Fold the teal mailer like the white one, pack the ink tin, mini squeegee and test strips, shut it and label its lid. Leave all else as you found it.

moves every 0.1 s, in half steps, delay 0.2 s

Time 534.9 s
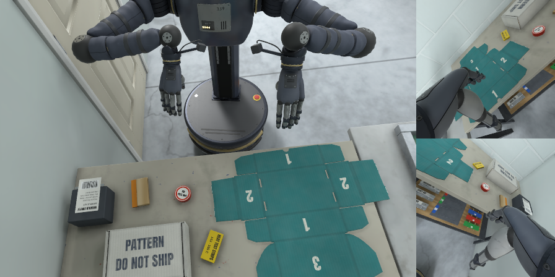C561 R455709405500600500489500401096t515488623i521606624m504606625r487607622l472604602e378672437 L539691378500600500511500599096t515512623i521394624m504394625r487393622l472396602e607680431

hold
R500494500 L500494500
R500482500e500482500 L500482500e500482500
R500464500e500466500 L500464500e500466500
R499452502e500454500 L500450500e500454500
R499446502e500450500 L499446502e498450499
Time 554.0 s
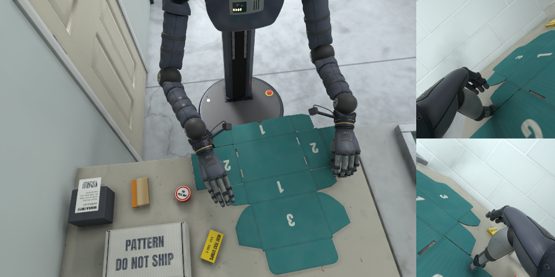C561 R492725325521585451533447422096t515484622i521606624m504606625r487607622l472604602e439715436 L585732342492582443512557581039t517481625i521427625m504427625r488426622l472424609e597726465

R552498552519474515500 L505500496498518496500t499501500
R558510564516470516500 L501500498498520496500t497500500
R560512565516470516500 L497500501497520498500
R558512564516472516500 L498500499495520497500t497500500
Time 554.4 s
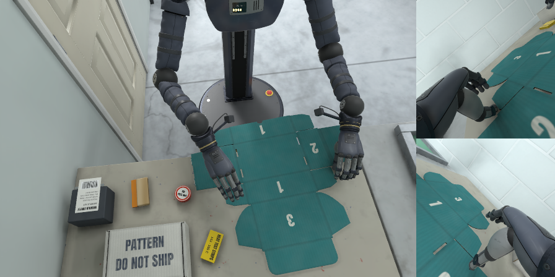C561 R501723333518593467550463422096t516488623i521606624m504606625r487607622l472604602e438711431 L586732340487582444522557579040t519482624i521427625m504427625r488426622l472424609e606721463

R560510565515472513500 L498500499497520498500t497499500
R561512566515470513500 L498500499498520496500
R560512565517470514500 L498500499498520496500t498499500
R560512565516472516500 L498500499498520496500t500499500
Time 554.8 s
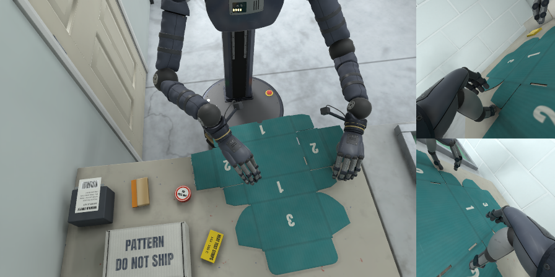C561 R511726346513597479567476430096t516487623i521606624m504606625r487607622l472604602e440710430 L585732340482581444533559574039t516481624i521427625m504427625r488426622l472424609e612717462

R560512565516472516500 L498500499498520496500
R561512566514472515500 L498500499498520496500
R560512565515472513500 L498500499497520498500
R544510549512478511500 L498500499497516498500
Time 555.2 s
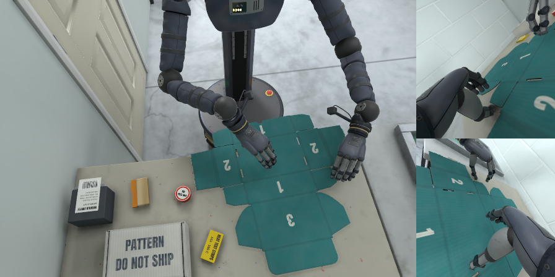C561 R524729360505600493583492444096t516487623i521606624m504606625r487607622l472604602e445708426 L585732340476581446546558567038t515480624i521427625m504427625r488426622l472424609e615714459

R520504524
L497500501
hold
hold
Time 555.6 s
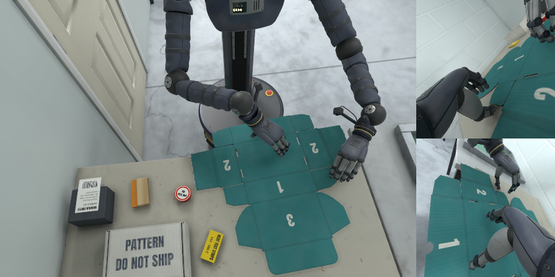C561 R533731371498600501590502457096t516487623i521606624m504606625r487607622l472604602e451707424 L585732339472580447554559561038t515480624i521427625m504427625r488426622l472424609e615713456

hold
R499512494500496500500
R498524489500494500500
R499528487500492500500
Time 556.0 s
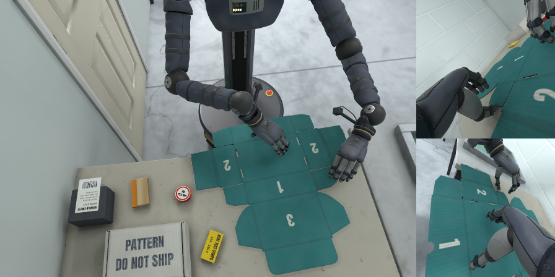C561 R533731371498600501590502457096t516487623i521606624m504606625r487607622l472604602e451707424 L584732340472580447553559561038t515480624i521427625m504427625r488426622l472424609e615713456

R500526490498492499500
R499516497484494499500
R497512505471498500500
R497508508464500500500
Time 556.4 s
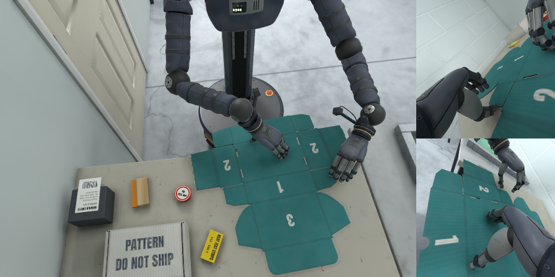C561 R533735368499600499593500462096t516487623i521606624m505605625r487607622l472604602e451708425 L584732340472580447553559561038t515480624i521427625m504427625r488426622l472424609e615713456

R499506509465502498500m499501500
R498506506477500499500t499501500
L498500499500502500500
L487500498500506500500
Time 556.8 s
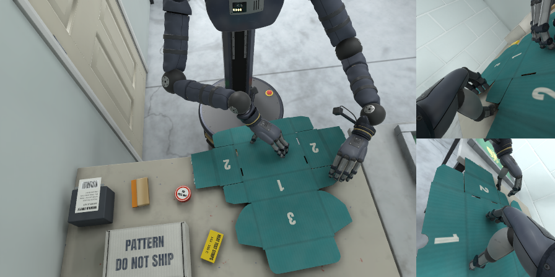C561 R533736369500597475593490463096t515487623i521606624m504607625r487607622l472604602e446713431 L584732340472580447553559561038t515480624i521427625m504427625r488426622l472424609e615713457

R498504499503500499500m501500500 L472500498500512500500
R499502494516500501500 L463500497500516500500
R498502492530500501500 L465498495500518500500
R500504490538500502500t500502500 L475490495504522498500
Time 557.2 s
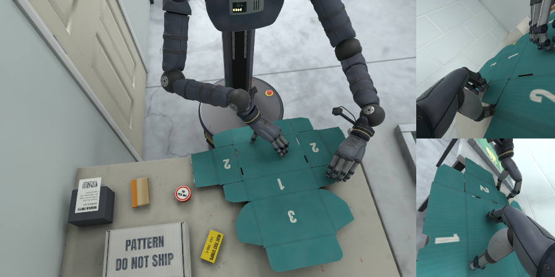C561 R533736369500597474593490464096t515487622i521606624m503607625r487607622l472604602e446713431 L581732340470580449556559558038t515480624i521427625m504427625r488426622l472424609e614713455

R500504490535500502500 L482480495506528495500t502498500
R501504496523500501500m500499501 L480468494506532492500
Rt500500501m500500501 L470464494505532493500
Rt500499501 L461464493505532493500t501497500
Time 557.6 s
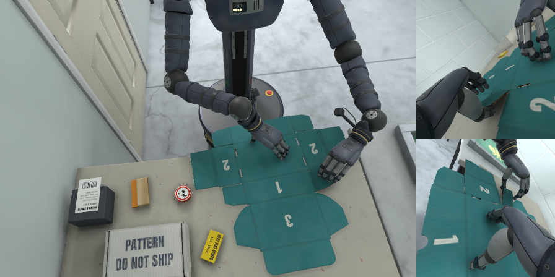C561 R533735368499600498593500463096t515489622i521606624m504606625r487607622l472604602e452707424 L575729339463582457568556548039t515481624i521427625m504427625r488426622l472424609e611707445

L454472493504532491500
L448480491504526491500
L445492492504518491500t501497500
L444506490505510489500
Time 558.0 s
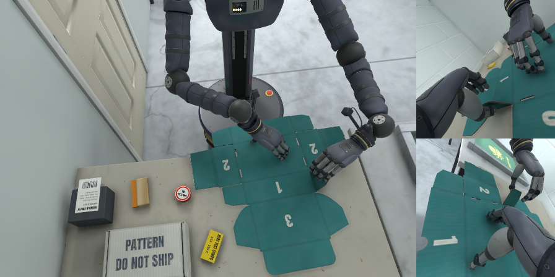C561 R533735368500600500593500463096t515488623i521606624m504606625r487607622l472604602e452707424 L566722338459586469581550532039t515480625i521427625m504427625r488426622l472424609e606698435

L446516490505504489500
L452524492502500489500
Rm501501501 L464528492502498489500
L473530494503498492500
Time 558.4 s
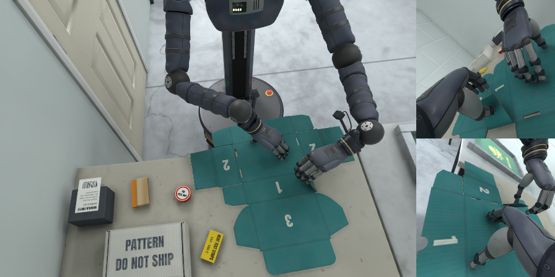C561 R533735368500600500593500463096t515488623i521606624m504606625r487607622l472604602e452707424 L555724337464590474586543528038t516479625i521427625m504427625r488426622l472424609e600696430

L479526495503500495500t500498499
L489518498
hold
Lt499500500
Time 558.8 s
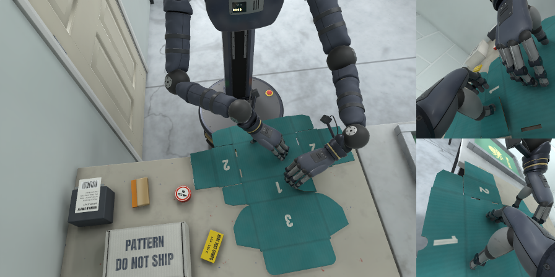C561 R533735368500600500593500463096t515488623i521606624m504606625r487607622l472604602e451707424 L550729336469592476588538529036t516478624i521427625m504427625r488426622l472424609e597696429

Lt499501500
Lt499502501
hold
Lt499502501
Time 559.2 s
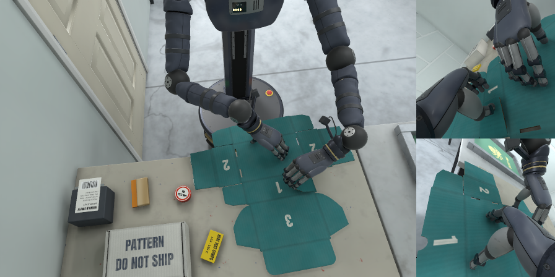C561 R533735368500600500593500462096t515488623i521606624m504606625r487607622l472604602e451707424 L550730336469592476588537529036t515477624i521427625m504427625r488426622l472424609e597696429

Lt500502500
Lt500502500
Lt500502500
L501502498
L502504497t500502500
hold
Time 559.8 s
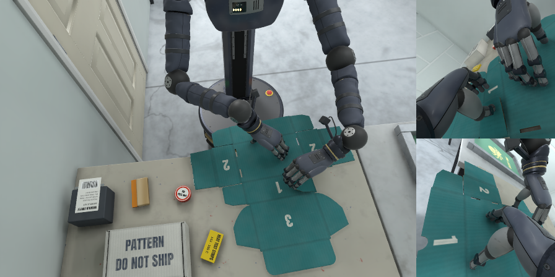C561 R533735368500600500593500462096t515488623i521606624m504606626r487607622l472604602e451707424 L550730336469592476588538529037t515479624i521427625m504427625r488426622l472424609e597696429

Rm500501500
hold
hold
R496520499498502503500 L508486498503496488500t500495500i500504500m500505500r500505500l500504500
R493530500493502503500 L521472497507492476500
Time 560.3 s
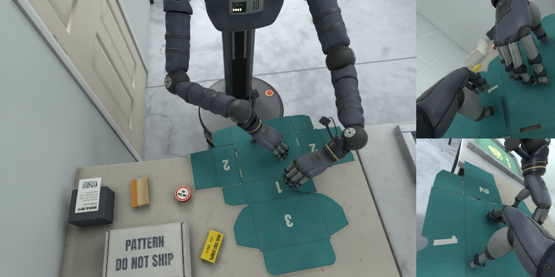C561 R533735368500600500593500463096t515488623i521606624m504606625r487607622l472604602e451707424 L550730336469592476588538529039t515480624i521427625m504427625r488426622l472424609e596696428

R493530500 L530468499508496471500t500495500i500504500m500505500r500505500l500504500
Rm499501501 L533476501509504472500t500496500i500504500m500505500r500505500l500505500
Rt501499500 L537488503507512476500t500496500i500504500m500505500r500505500l500505500
Rm499501501 L540496505506518477500t500496500i500504500m500505500r500505500l500505500
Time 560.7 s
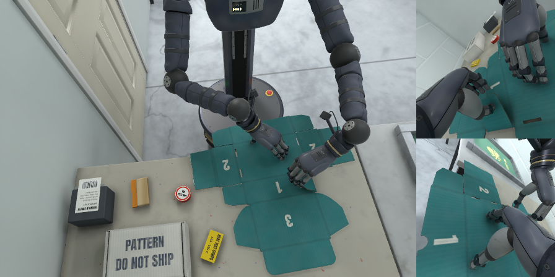C561 R532736368501600495592497462096t514488623i521606624m505607625r487607622l472604602e450709426 L554725336483596478591524533030t515476624i521430625m504432625r488431622l472428609e600692427

Rt501500500 L543500508506522477500t500495500i500504500m500505500r500505500l500506500
Rm498501501 L539498507505522479500t500495500i500504500m500505500r500505500l500506500
L523500501503514488500t500496500i500504500m500505500r500505500l500506500
L508502498t500495500i500504500m500505500r500505500l500506500
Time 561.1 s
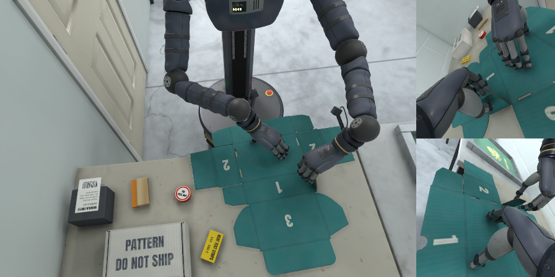C561 R532736368501600495593497462096t515488623i521606624m505606625r487607622l472604602e450709426 L563723338498599484597506522020t515471624i521435625m504438625r488438622l472435610e601685424

Rm498501502 L499504497501500498500t500495500i500504500m500505500r500505500l500506500
Rm497501502 Lt500495500i500504500m500505500r500505500l500506500
L501504496t500495500i500505500m500506500r500505500l501505500
Lt500495500i500505500
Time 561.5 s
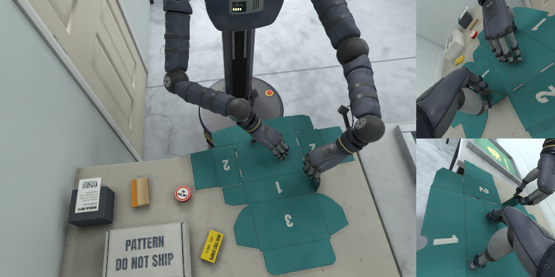C561 R532736368501600495593497462096t515488623i521606624m505606625r487607622l472604602e450709426 L566723339503599485599500516007t515464625i521441625m504445626r488445622l472443610e601683423

Rt502500500 Lt500499500i500505500m500501500
Rm497501501 L501504498t500500499i500505500m500500499
L498500513t501490497i500502499m500504498r500502499l500503500e523508513
L495498528500498500500t502482494i500505497m500506497r500503499
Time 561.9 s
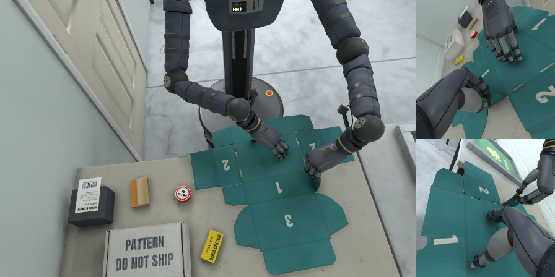C561 R532736368502600495593497463096t515488623i521606624m505606626r487607622l472604602e450709426 L566723339503599485599500516001t515463625i521447626m504447626r487448622l473447610e601683423

L494498537t503476491i499508496m500507497
Rt502501500 L493502542502496501500r501503498
L492510543t506478492i499507497m501507497r501504498l500502499
Rt502502500 L492516543
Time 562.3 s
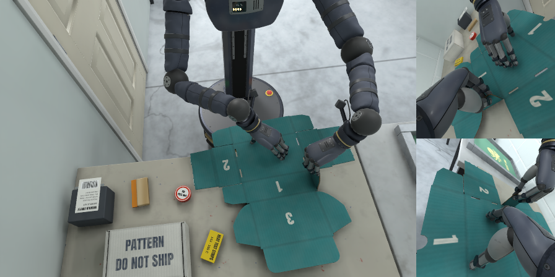C561 R532736368502600495593497463096t515487623i521606624m505606626r487607622l472604602e450709426 L565722345503599483598500517000t512462624i521449624m503448626r487448622l472449610e608687429

Rt502503501m496502500 L493524542t509477491i500506497r500502499
Rt502503501 L493532539504498501500i500505498
Rt502504501 L495538533504496501500
Rt502505501m496501501 L496544527t510477491
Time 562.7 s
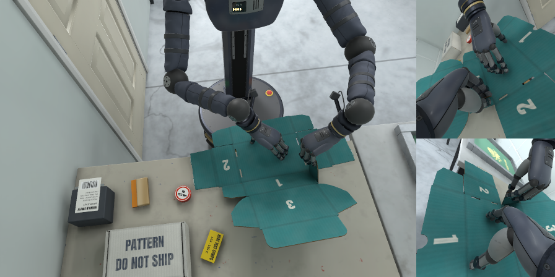C561 R532736368501600495593497463096t515488622i521606624m504607625r487607622l472604602e450709426 L563724354503599483598500518000t511462625i520449624m504449625r487448621l472449610e613693435

Rt502504501 L500544517503496502500
L502544508503494502500
Rt503503500m497499501 L502542501504494501500
L504544498503494499500
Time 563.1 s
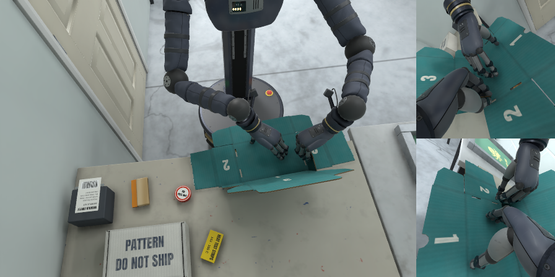C561 R532736368501600495593498463096t514489623i521606624m504608625r487607622l472604602e450708425 L562730359503599483598500520000t513461625i521448624m504449626r487448621l472449610e615697439

Rm497498501 L503542495503492499500
Rt504504501 L505540493503492499500
L507530493
Rm497497502 L507530493t501479492i499507497
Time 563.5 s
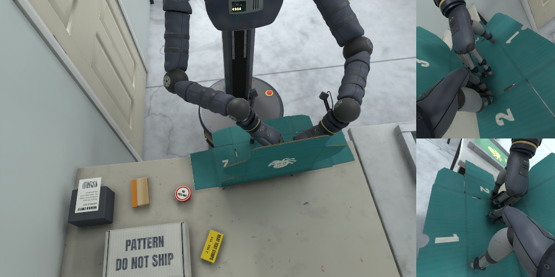C561 R532736368500600495593498463096t514489622i521606624m504609625r487607622l472604602e450708425 L561735360504599484597500523000t516461624i521448624m504448626r487448621l473450609e614699441

Rm498496502
hold
Rt505504502
Rm498495501
Rm499495501
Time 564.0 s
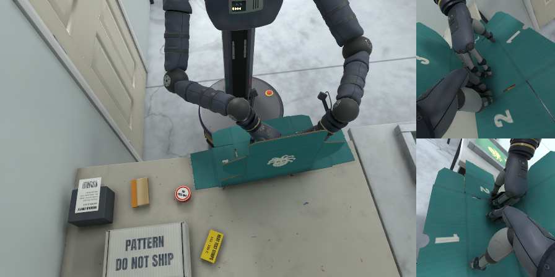C561 R532736368501600495593498463096t514489622i521606624m503608625r487607622l472604602e450708425 L561735360504599484597500524000t515461625i520449624m504449626r487448621l472450609e614699441

Rt505503500
hold
Rt506503501m499495502
Rt506504501m499494502
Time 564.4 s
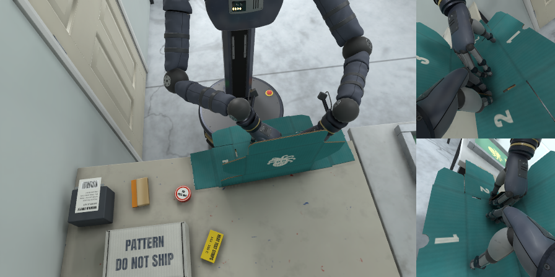C561 R532736368500600495593498463096t515489622i521606624m504608625r487607622l472604602e450708425 L561735360504599484597500524000t515461625i520449624m504449626r487448621l472450609e614699441

hold
hold
Rm499493502
hold
hold
Rm498492502
hold
hold
Rt505504501m499491502
hold
hold
Rm499490502
Rt504504501
hold
hold
Rm499489502
hold
hold
Rt504504501
Rm499488503
hold
hold
hold
Rt503504501m499488502
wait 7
R493502495508504506500t501508503i500498501m500489501r500498500l500498501
R493478495511506505500t500514503i500490501m500486500r500489500l500492504
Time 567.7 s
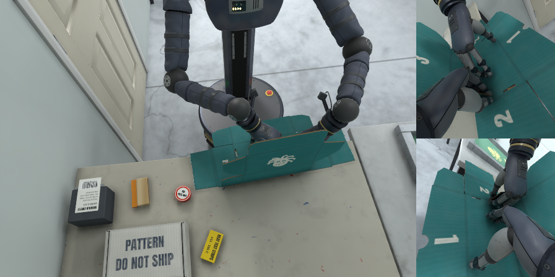C561 R532736368501600495593497463096t516489622i521606624m504607625r487607622l472604602e450708425 L561735360504599484597500524000t515461625i520449624m504449626r487448621l472450609e614699441

R492466504506516499500t498510501i500489501r500488500l500492504
R491468516497526493500t498504500i500488500m501492499r500489500 L508530496503498499500
R487482523494532491500t499502500i500496500m500496500r500495500l501494503
R487490523492532490500t500504500i500495500m500496500r500495500l501495502
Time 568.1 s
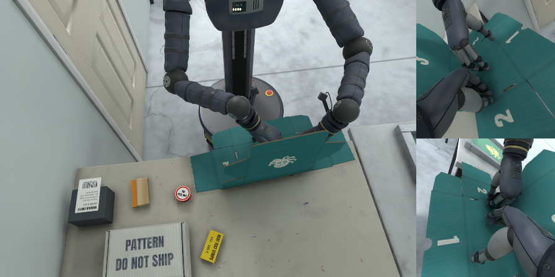C561 R531731370501600498590498455078t516501625i521595626m504593626r488596622l472597606e448709426 L561735359503599484597500524000t516461625i520448624m504449626r487449621l472450609e615699441

R489494524491532489500t500503500
R490494525491534489500t500502500l500498501
R487494525491534489500t500502500i500498500m500499500r500499500
R489496527491532489500t500511500i500495500m500497499
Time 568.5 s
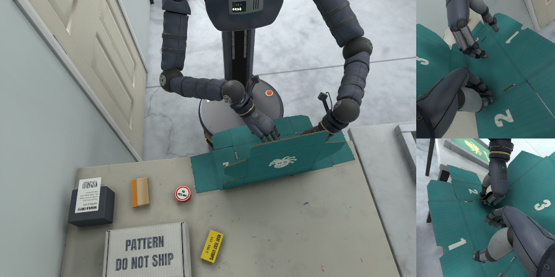C561 R528727375508599491576488436070t515504625i521589625m504589625r488590622l473592608e444715434 L561735360503599484597501524000t516461625i520448624m504449626r487449621l472450609e615699441

R495500528489530488500t500501500i500499500m500499500
R502502533486530488500i500502500m500501500
R515508539483528489500i500503500
R524514543479526488500
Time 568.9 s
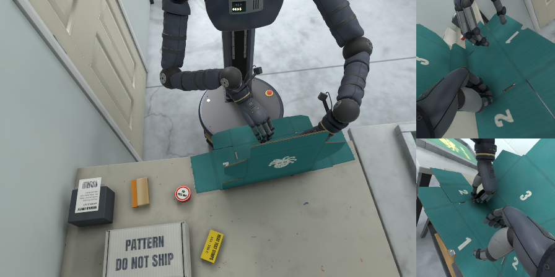C561 R526726382514597480557476421062t515509625i521586625m504587625r488589622l473591609e443723446 L561735360503599484597501524000t516461625i520449624m504449626r487449621l472450609e615699441

R531516548476524489500
R532520546475522487500
R528534536473522489500
R521546522473520489500
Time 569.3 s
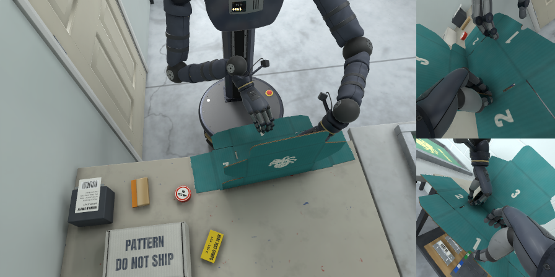C561 R531728392517591462538458418068t515506625i521588625m504588625r488589622l473591609e449731463 L561735360503599484597501524000t516461625i520448624m504449626r487449621l472450609e615699441

R516540491480514494500e511510541
R513524463488508497500
R508494457494504498500
R505464467
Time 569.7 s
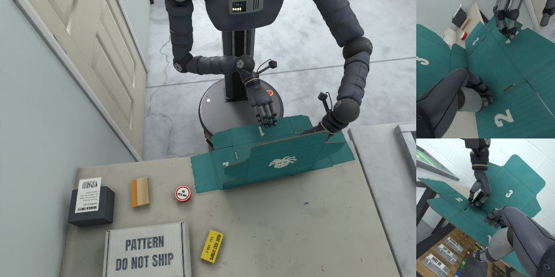C561 R535734394518582446525443422068t515506625i521588625m504588625r488589622l473591609e452734473 L561735360503599484597501524000t516461625i520448624m504449626r487449621l472450609e615699441

R503442471502500501500
R505436465503500502500t500503500
R508440450505500503500t500506500e524482429
R512448436506500502500t500509500e514470405
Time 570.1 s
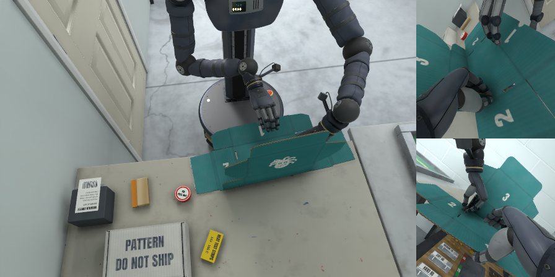C561 R536726387517581445524442422074t515499624i521588625m504588625r488589622l473591609e456733466 L561735359503599484597501524000t516461625i520448624m504449626r487449621l472450609e615699441

R515464425506500502500t501511500e513466410
R513482421506500502500t501511500e516468431
R512498426t501510500e506470441
R509510434t501509501e494470445 L506530499
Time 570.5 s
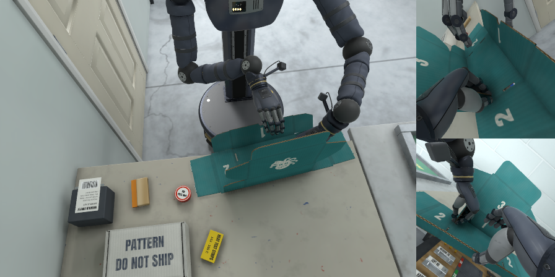C561 R538717377516584447525445420072t515501624i521588625m504588625r488589622l473591609e459728452 L561735359503599484597501525000t516461625i520448624m504449626r487449621l472451609e615699441

R508520442e493480464
R506524453t500506501e498488482
R504520469
Rt498503500
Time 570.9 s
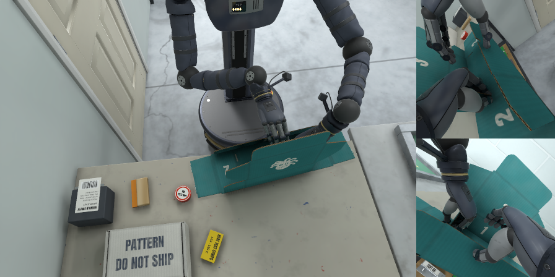C561 R540718365516584449525446419066t516507624i521588625m504588625r488589622l473591609e460723441 L561735359503599484597501525000t516461625i520448624m504449626r487449621l472451609e614699441

R498506492498500499500t498503500
R498504499t498502500
R494492520503496502500t498502500
R485476540511490505500t497501500
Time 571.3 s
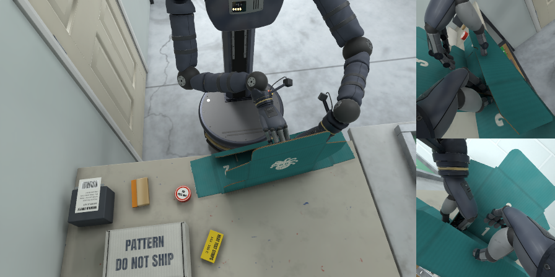C561 R541719362517584448525446420065t516508625i521588625m504588625r488589622l473591609e460722441 L561735359503599484597501525000t516461625i520448624m504449626r487449621l472451609e614699441

R468464539517484507500t497499500e456482475
R451460525520478509500e436464459
R428470509521474512500t499499500
R409484498520472514500t500499500
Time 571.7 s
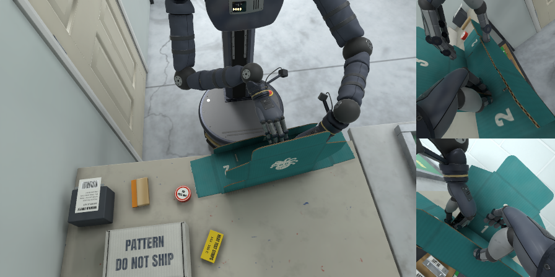C561 R536713370518588457533453418066t514507625i521588625m504588625r488589622l473591609e451719437 L561735359503599484597501525000t516461625i520448624m504449626r487449621l472451609e614699440

R399496492518470512500t501498500
R398500486515470510500
R398500486515470510500
R398500486515470510500t501499500
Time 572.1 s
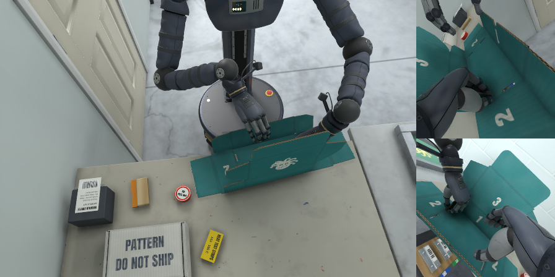C561 R517710370517595472553468422067t514506625i521588625m504588625r488589622l473591609e430710435 L561735359503599484597501525000t516461625i520448624m504449626r487449621l472451609e614699441

R398500486516470509500
R407502487516474509500
R442502492510484507500
R482504495
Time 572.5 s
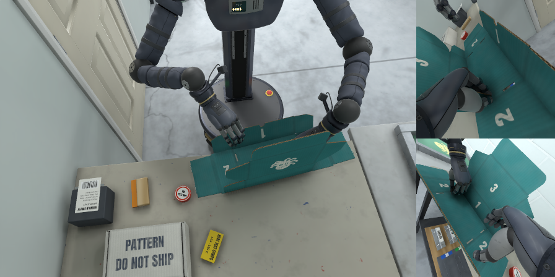C561 R494710369514598485571479432068t515505625i521588625m504588625r488589622l473591609e412699437 L561735359503599484597501525000t516461625i520448624m504449626r487449621l472451609e614699441

R501504496
hold
hold
hold
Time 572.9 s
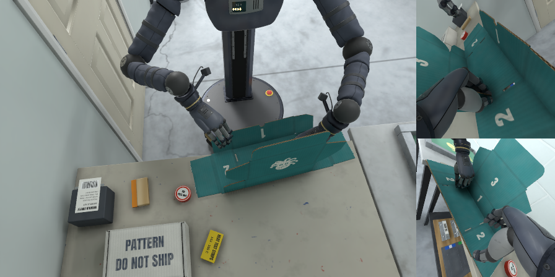C561 R489710369513599489574483435068t515505625i521588625m504588625r488589622l473591609e411698437 L561735359503599484597501525000t516461625i520448624m504449626r487449621l472451609e614699441

R503504495
R506506492
hold
hold
hold
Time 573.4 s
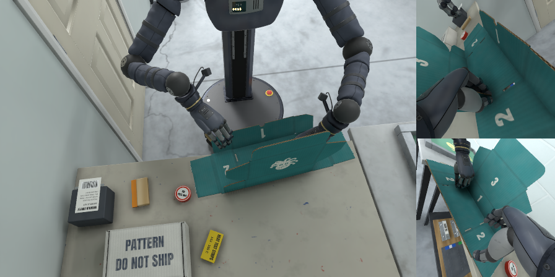C561 R490710368513599489574483435068t515505625i521588625m504588625r488589622l473591609e411698437 L561735359503599484597501525000t516461625i520448624m504449626r487449621l472451609e614699440

hold
Re519524504
Re540548508
Re552556509
Re558552508
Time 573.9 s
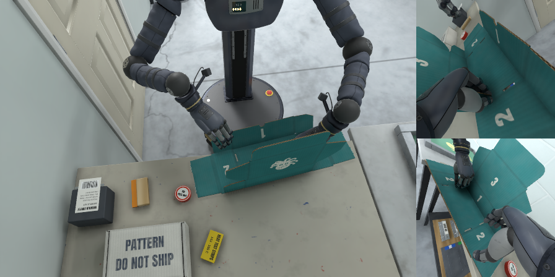C561 R490710368513598489574483435068t515505625i521588625m504588625r488589622l473591609e415703438 L561735359503599484597501525000t516461625i520448624m504449626r487449621l472451609e614699441

Re562550508
Re563544507
Re545530504
hold
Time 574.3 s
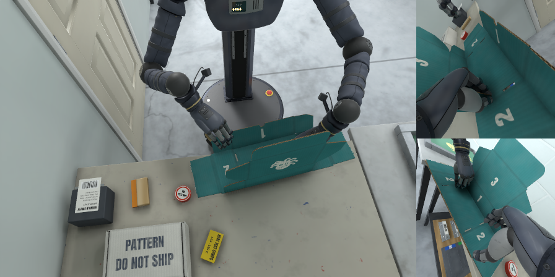C561 R490710368513598489574483435068t515505625i521588625m504588625r488589622l473591609e428713440 L561735359503599484597501525000t516461625i520448624m504449626r487449621l472451609e614699441

hold
hold
R513508499503512502500
R525512503505526503500
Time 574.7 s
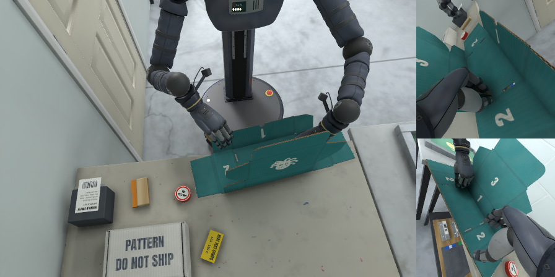C561 R490710368513599489574483435068t515505625i521588625m504588625r488589622l473591609e430715440 L561735359503599484597501525000t516461625i520448624m504449626r487449621l472451609e614699441

R533514505505532503500
R532514507505534503500
R530512506505534503500
R530512506507534505500
